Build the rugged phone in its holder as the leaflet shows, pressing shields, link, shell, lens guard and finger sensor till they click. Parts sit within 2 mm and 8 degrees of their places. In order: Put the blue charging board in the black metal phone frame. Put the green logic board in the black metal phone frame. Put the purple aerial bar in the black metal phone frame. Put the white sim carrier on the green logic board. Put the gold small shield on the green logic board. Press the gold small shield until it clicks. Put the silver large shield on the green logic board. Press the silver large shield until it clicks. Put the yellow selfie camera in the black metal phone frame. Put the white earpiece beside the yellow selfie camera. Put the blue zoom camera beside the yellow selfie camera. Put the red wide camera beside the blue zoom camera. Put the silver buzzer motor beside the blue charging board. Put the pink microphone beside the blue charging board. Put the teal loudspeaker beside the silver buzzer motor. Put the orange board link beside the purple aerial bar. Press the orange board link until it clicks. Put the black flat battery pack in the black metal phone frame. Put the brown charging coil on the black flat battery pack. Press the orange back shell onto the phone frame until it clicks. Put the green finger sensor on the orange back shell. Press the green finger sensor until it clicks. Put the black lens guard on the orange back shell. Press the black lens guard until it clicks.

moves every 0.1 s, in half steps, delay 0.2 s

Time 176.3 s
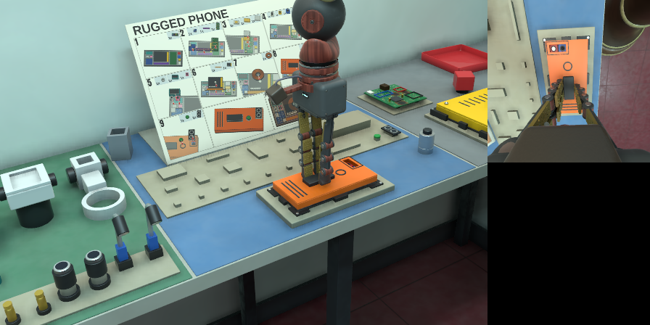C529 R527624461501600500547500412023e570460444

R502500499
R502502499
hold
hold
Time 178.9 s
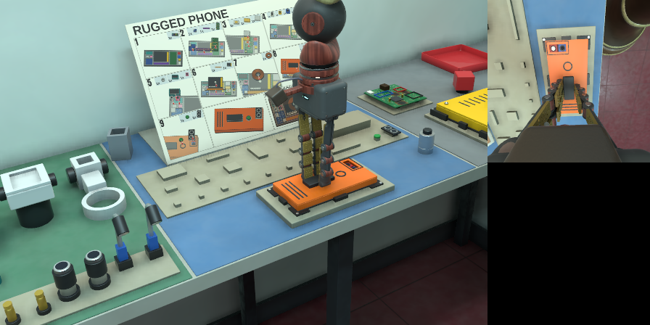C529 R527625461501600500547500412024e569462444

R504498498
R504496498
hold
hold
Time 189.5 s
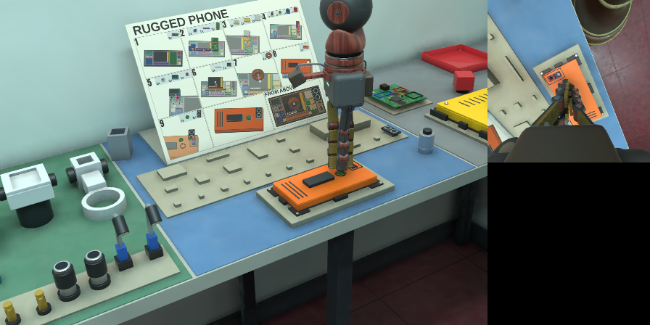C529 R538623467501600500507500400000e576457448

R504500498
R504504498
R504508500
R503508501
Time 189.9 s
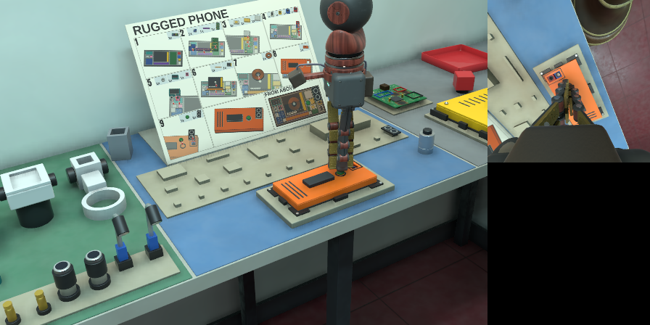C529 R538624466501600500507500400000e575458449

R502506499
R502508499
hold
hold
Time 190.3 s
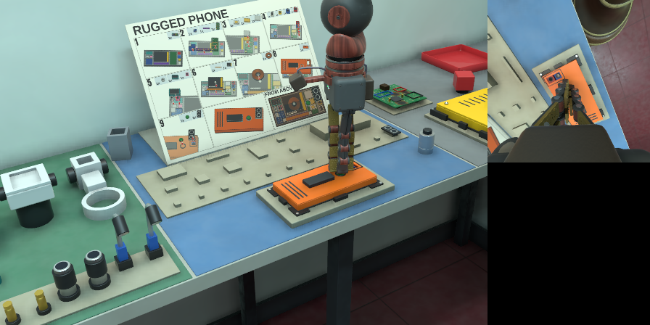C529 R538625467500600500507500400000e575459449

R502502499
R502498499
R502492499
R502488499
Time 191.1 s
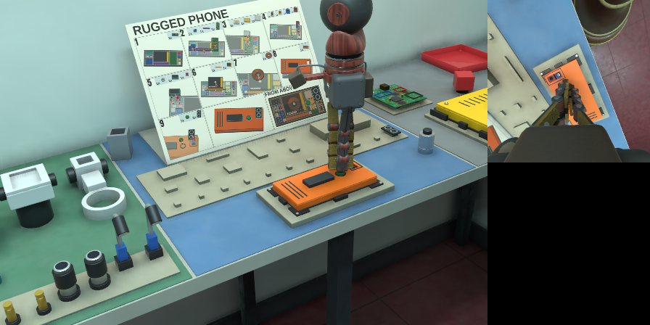C529 R538624467500600500507500400000e575458449

R503490501500498500540
R508484508500498500540
R518484521500494500540
R531488537500492500540
R542492556500486500540
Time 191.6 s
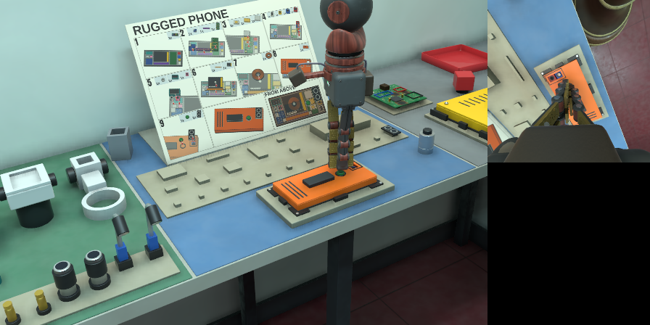C529 R539622468501600500508500400000e577456450

R550492570500484500540
R556496578500482500534
R559496581502482499500
R559498581502480499500
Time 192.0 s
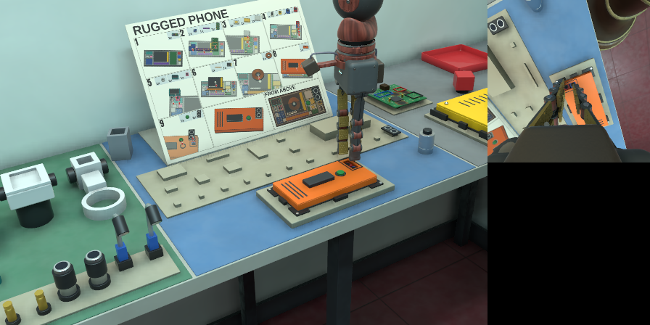C529 R547621480500600499518499402027e583456458

R559496581502480499500
R560498583502480499500
R560500583502480499500
R559504581502480499500
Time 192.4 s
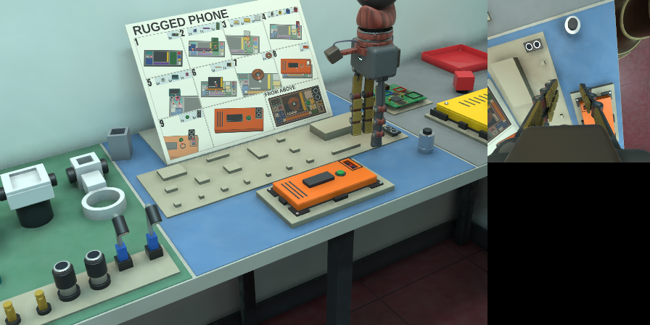C529 R558621496500600499531499405048e591456468

R555506576502482499500
R547512562502484499500
R534516548502488499500
R520518526
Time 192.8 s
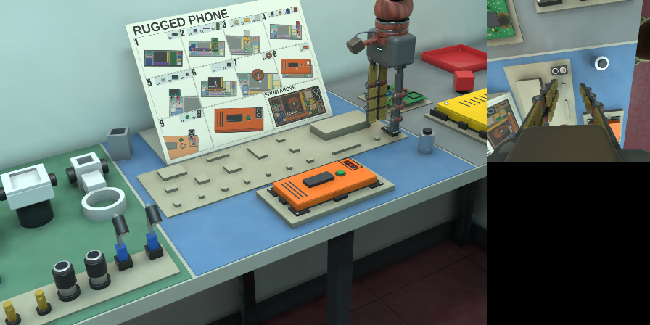C529 R570623512500600499543499410048e598459478

R509514511
R504506500502498499500
hold
hold
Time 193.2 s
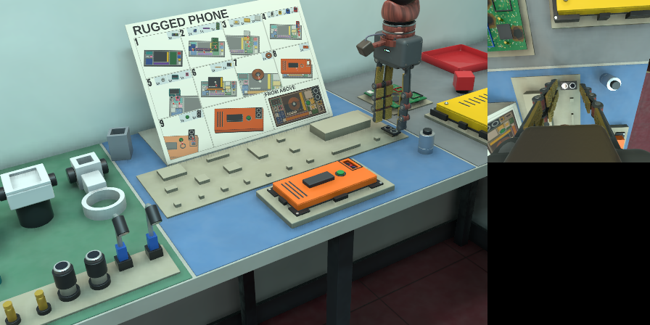C529 R573627517500600499547499412048e599462481

hold
hold
R500504500
R500508500
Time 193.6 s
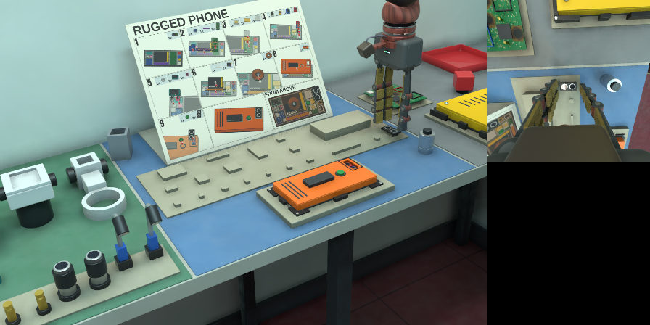C529 R573627517501600500548499412048e599462481

R502510499
R502506499
R504504498500502500500
hold
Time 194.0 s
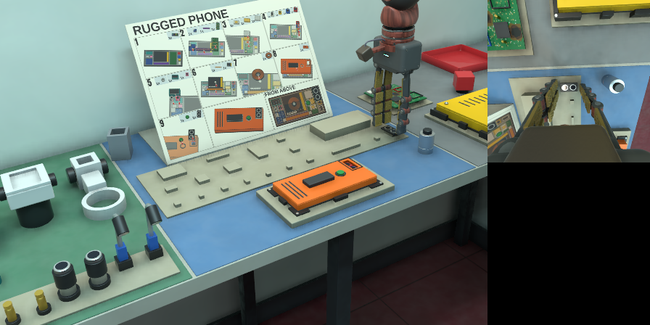C529 R573629517501600500548499412048e598464482

R502500499
hold
hold
hold
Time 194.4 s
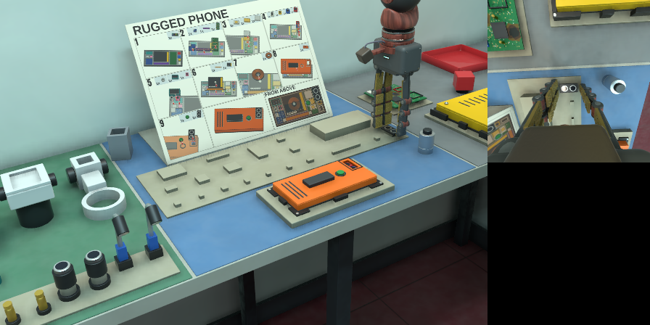C529 R573630517501600500547499412048e598464482

hold
R504494498
hold
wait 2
R502498499
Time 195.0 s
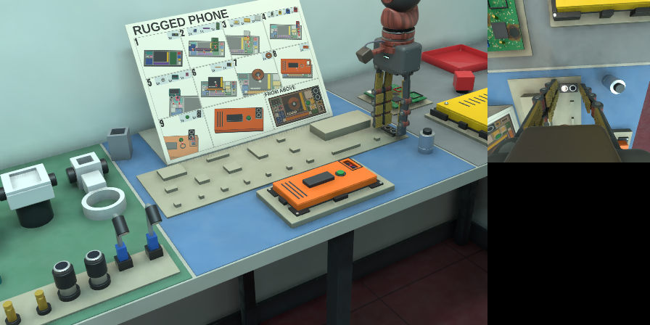C529 R573630517501600500547499412048e598464482

hold
hold
hold
R502498499501500502491
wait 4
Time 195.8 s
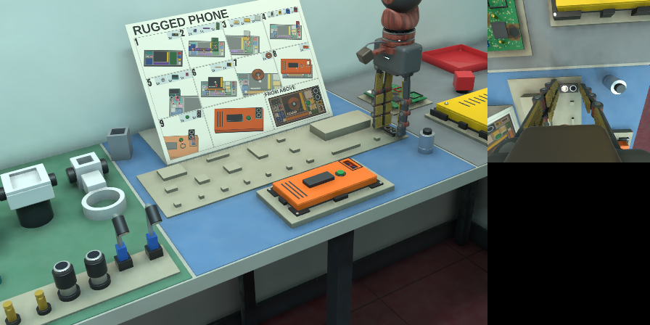C529 R573630517500600500547500412045e598464482

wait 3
R501488497
R500478496499500498500
R493468484
R483466470
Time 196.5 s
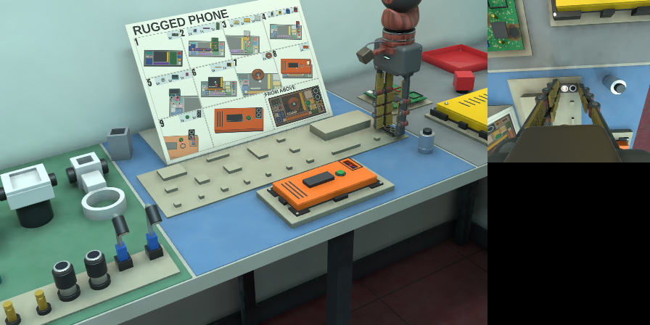C529 R573629517500600500547500412041e598463481

R467468449
R456474434499500503500
R450484419
R444490417
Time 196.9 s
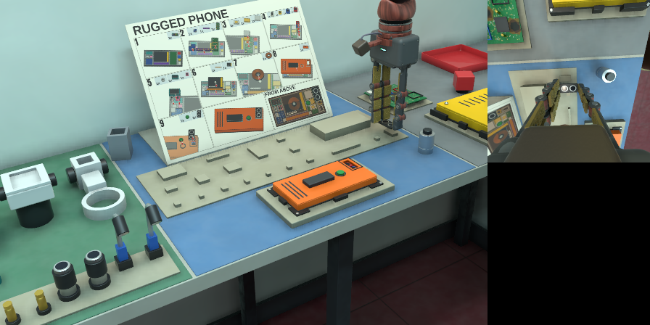C529 R568623510501600500547499412041e595458474

R443494414496500502500
R443496414
R446498417
R448500420
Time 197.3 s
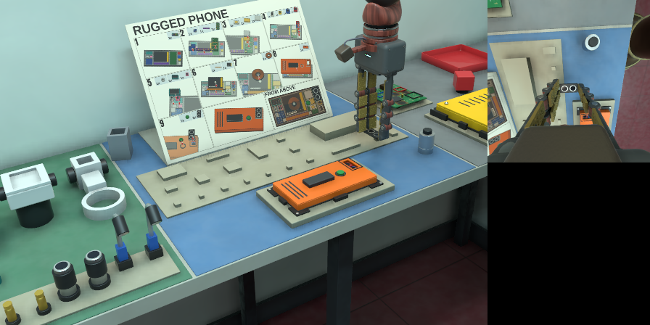C529 R557622494500600499547499412041e588456464

R457500432
R465502445497498503500
R478504464
R489506481
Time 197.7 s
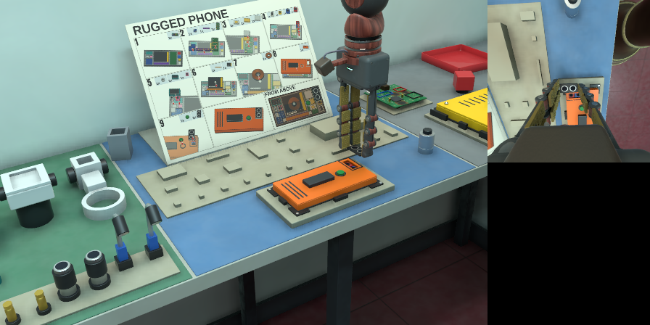C529 R547622479500600499547499412041e582456456

R497502493
hold
hold
hold
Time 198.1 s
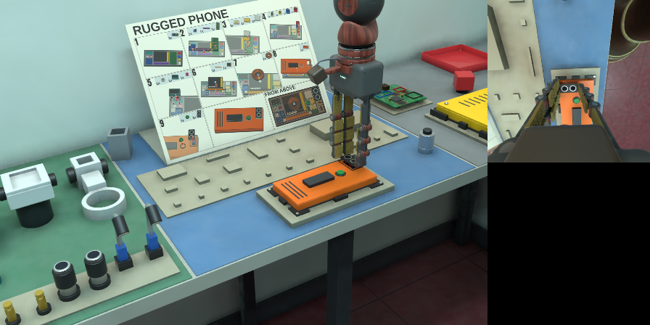C529 R544623475499600498548498412041e580457455

R501500497499502498500
R501502497
R502502499
R502500499
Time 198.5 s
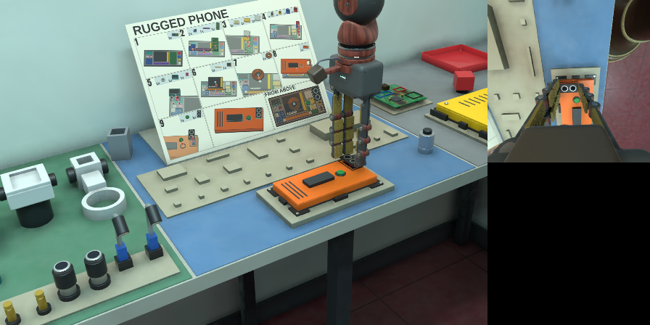C529 R544624475500600497547498412041e580458455

R504500498
R502500499
R502500499502500499500
R503498501504500498500
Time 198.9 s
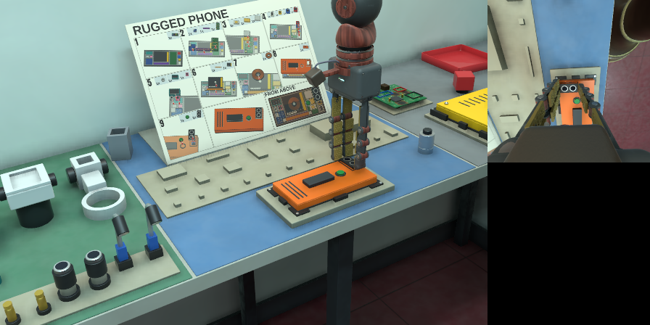C529 R544624475500600497547497412041e579458455

R502498499505500498500
R502498499505500498500
hold
hold
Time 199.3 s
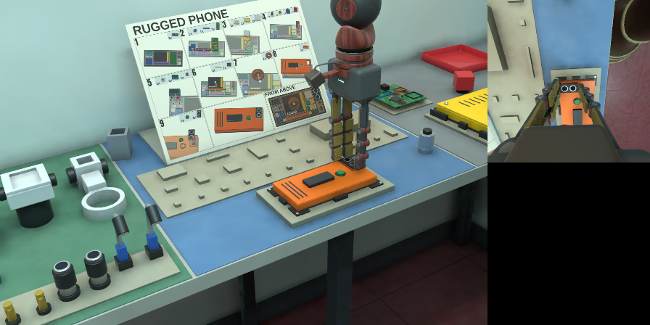C529 R544625475502600500547499412041e578459454

hold
R502498499500500500505
hold
hold
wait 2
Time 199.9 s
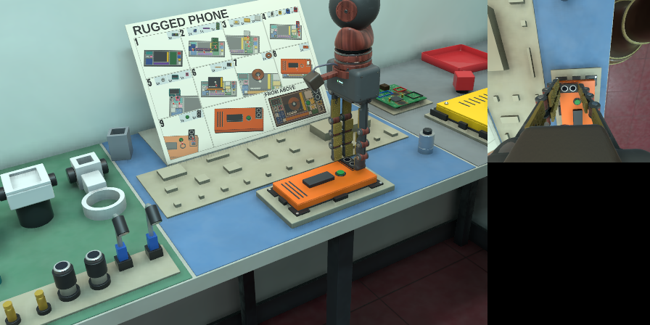C529 R544625475502600501547499412041e578459454

hold
hold
hold
R502488499500500500460
R502482499500500500460
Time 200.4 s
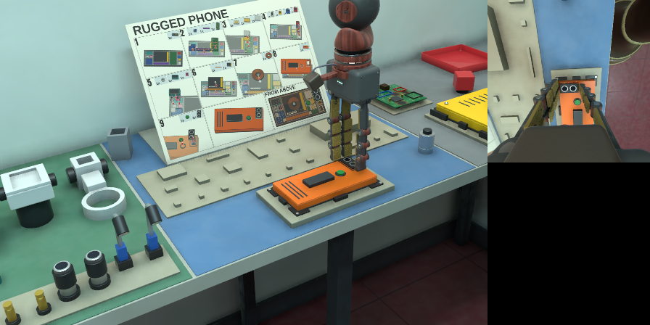C529 R544625475502600501547500412046e578459454

R502484499499500503460
R504494498
R502498499499500503500
R502498499498500501460
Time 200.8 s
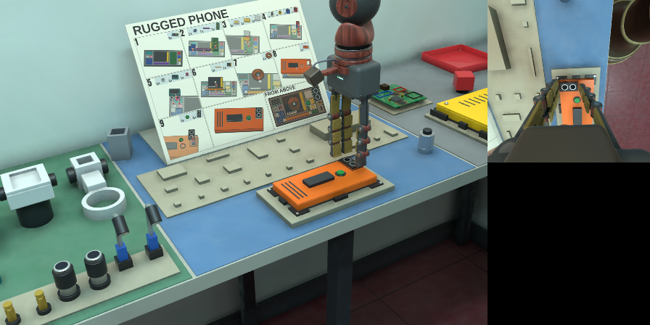C529 R544623475501600500547500412044e579457454

R502498499498500501461
Re486498508
hold
R502496499
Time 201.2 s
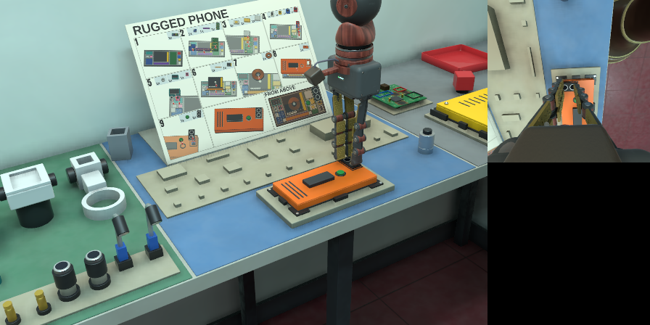C529 R544623475501600499547499412013e579457454

hold
hold
R504502498
R504506498
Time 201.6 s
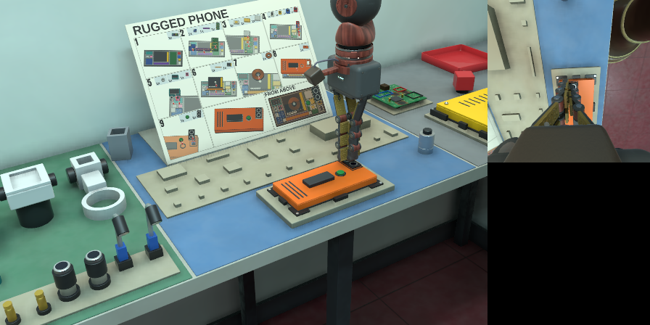C529 R544623475501600499547499412000e579457454

R504510498
R502512499
R502514499
R502518499
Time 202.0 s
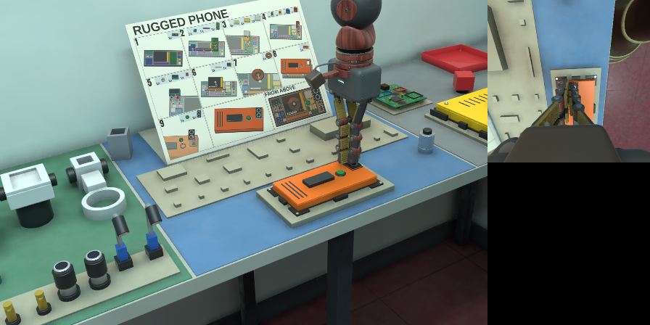C529 R544625475501600499547499412000e578458455

hold
R502518499
hold
hold
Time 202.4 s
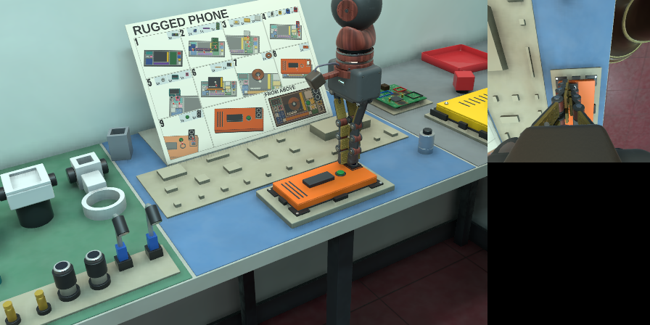C529 R544625475501600499547499412000e578459455

R504524498
R504528498
R502528499
hold
hold
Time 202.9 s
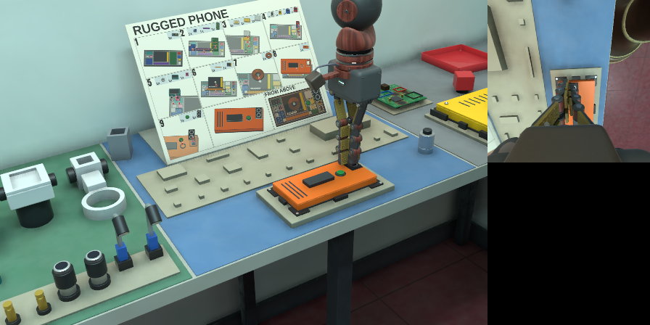C529 R544625475501600499547499412000e577459456

R502516499
R502504499
R502496499
R502490499
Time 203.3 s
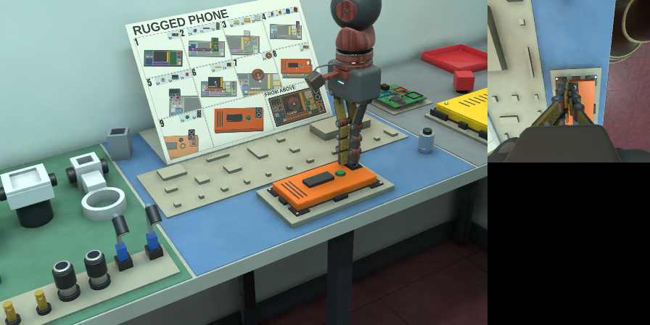C529 R544625475501600499547499412000e577459455

R502488499
hold
hold
hold
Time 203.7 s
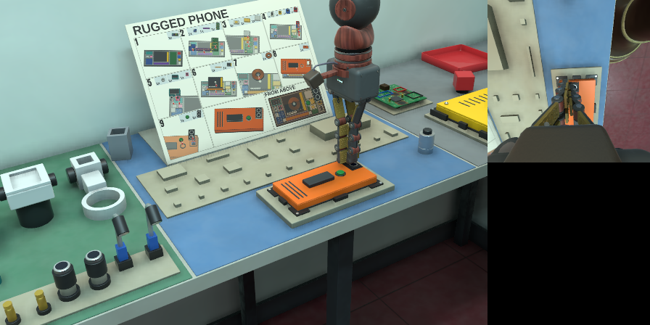C529 R544624475501600499547499412000e578458455

hold
R502490499501498502540
R503480497503498501540
R503466492502500499540
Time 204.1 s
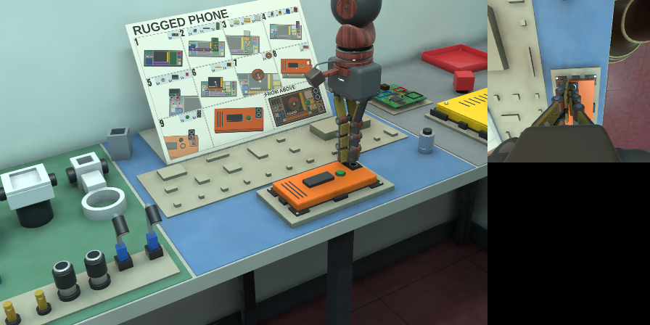C529 R544624475501600499547499412000e579457455

R504454483500500500540
R502442469500500500540
R504438450500500500540
R504438439500500500540
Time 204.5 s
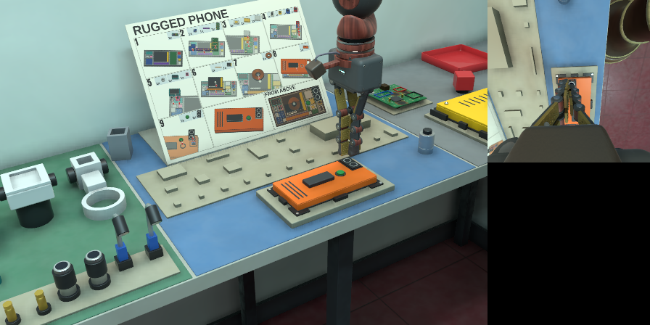C529 R544617473500600500548500412006e583451450

R504442435497500499540
R503446446497500499540
R503452462498500501540
R503464477500500500540
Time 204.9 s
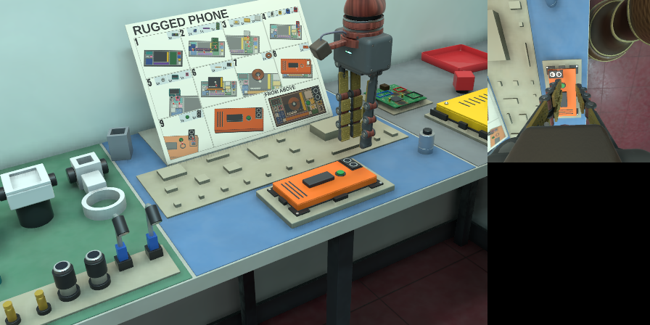C529 R544605461500600500548500412040e590442440

R501476488499500498540
R503488497499500498540
R502494499498500501539
hold
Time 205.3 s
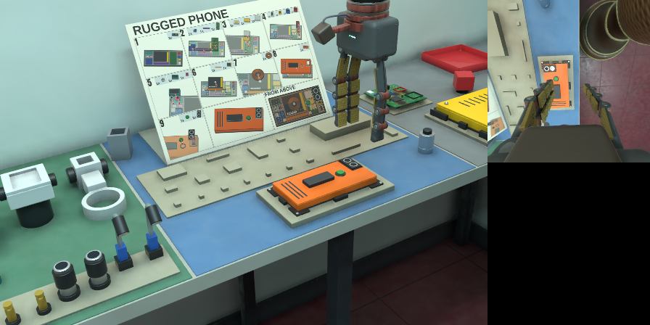C529 R544599457501600500548500412076e593439436

hold
hold
hold
hold
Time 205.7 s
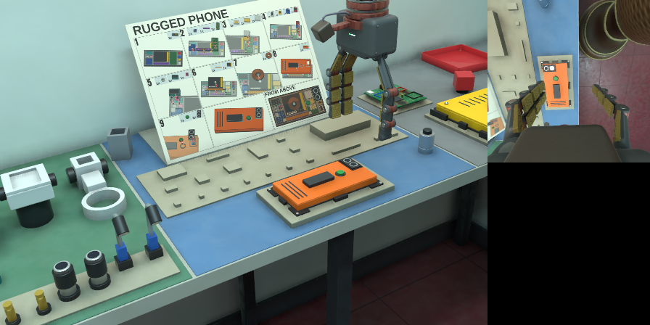C529 R544599457501600499548499412110e593439437

hold
hold
hold
hold
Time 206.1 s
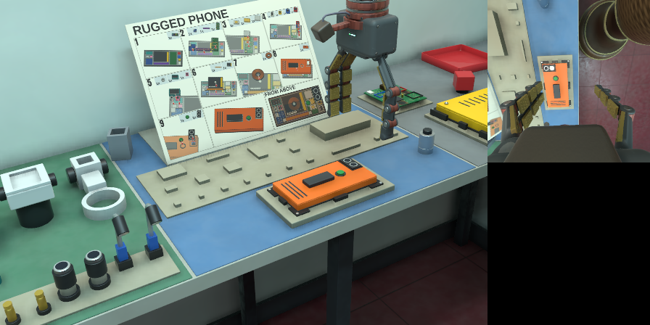C529 R544599457501600499548499412110e593439437

hold
hold
hold
hold
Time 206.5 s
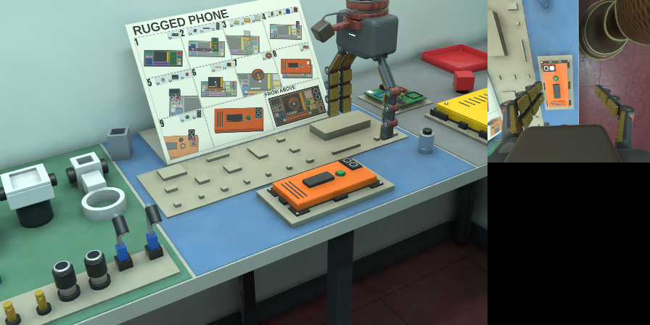C529 R544599457501600499548499412110e593439437

done
